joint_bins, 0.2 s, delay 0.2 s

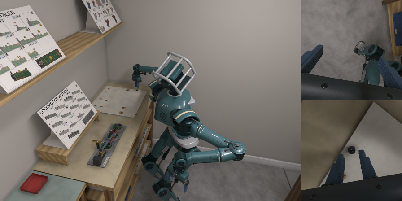R joints 89 127 -94 79 -88 86 -59, 62 -724 57, 0 0 -100, -19 98 0, 29. L joints 90 122 -102 141 -99 83 -135, 189 420 33, 0 0 -100, 42 -91 0, 110. Torso joints 360. Base. Camera 638 1092 1107, -32 -78 -54, -93 36 2

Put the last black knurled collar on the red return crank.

130 126 116 126 128 119 130 68 128 128 128 128 128 128 128 255 128 128 128 128
